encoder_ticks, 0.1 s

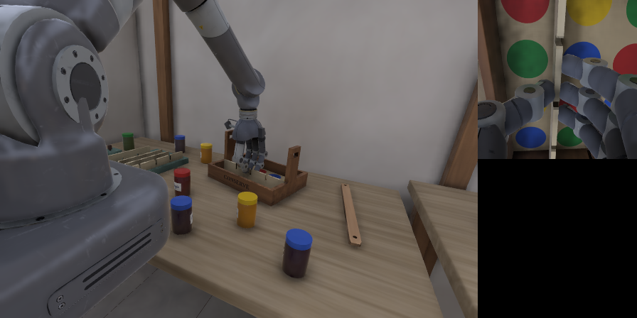R joints -24 47 -29 94 16 48 -13, 671 24 64, 8 -3 -100, 95 -29 9, 0, tips 0 -13 175, 30 10 178, 0 10 178, -30 10 178. Torso joints 762. Base. Camera -53 -277 364, 86 40 -33, 44 -90 5
1776,2583,1721,3119,2228,2597,1902,0,0,-13,175,30,10,178,0,10,178,-30,10,178,762,0,0,2048

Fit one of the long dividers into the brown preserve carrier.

1777,2587,1724,3121,2233,2589,1904,0,0,10,163,30,-1,172,0,-1,172,-30,-2,173,761,0,0,2048
